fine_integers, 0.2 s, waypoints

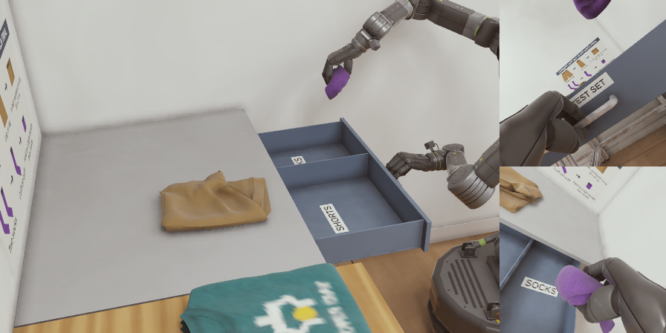R 610 -153 960, 11 0 -99, 99 2 11, 5, tips 21 42 122, 30 61 126, 5 61 126, -13 57 122, -28 57 109. L 456 14 702, 73 19 -66, -64 -16 -75, 0, tips 13 -48 121, 20 -52 124, 4 -51 123, -13 -50 122, -29 -59 110. Base. Camera 784 1718 1746, 6 -86 -50, -100 -4 -5
60959,-15283,95979,21498,21854,1186,460,2115,4160,12234,3007,6127,12551,518,6113,12593,-1295,5683,12229,-2816,5696,10939,45610,1362,70218,-18833,14633,-6556,0,1332,-4787,12088,2040,-5246,12393,396,-5099,12251,-1254,-5040,12188,-2917,-5934,11014,0,0,0

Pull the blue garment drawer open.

60917,-15276,96014,21467,21873,1181,0,2180,7976,9824,1973,3757,11446,512,4685,11946,-1268,5473,12147,-2799,5674,10935,44904,949,70308,-18871,14633,-6555,0,2165,-8172,9826,1952,-3213,11330,437,-4515,11909,-1254,-5073,12185,-2698,-5317,10875,17,1,-1
